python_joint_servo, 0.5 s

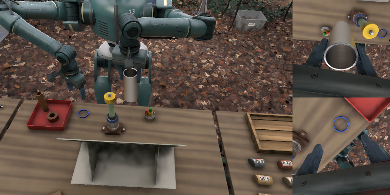R joints 118 43 -126 124 -81 66 110, 367 -172 916, 0 1 -100, -61 -79 -1, 77. L joints 109 25 -86 88 -72 103 -125, 456 81 1097, -2 1 -100, -20 -98 0, 53. Torso joints 367. Base. Camera 1058 124 1633, -69 2 -73, -1 100 4
right.servo_j([2.062, 0.754, -2.202, 2.163, -1.414, 1.144, 1.920])
right.gripper.move(0.077)
left.servo_j([1.901, 0.428, -1.503, 1.543, -1.257, 1.791, -2.180])
left.gripper.move(0.053)
torso.move(0.367)
base.move(0.000, 0.000, 0.000)

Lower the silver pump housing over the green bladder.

right.servo_j([1.777, 0.733, -2.195, 2.098, -1.688, 1.067, 2.006])
left.servo_j([2.007, 0.259, -1.561, 1.337, -1.173, 1.789, -2.217])
left.gripper.move(0.043)
torso.move(0.366)
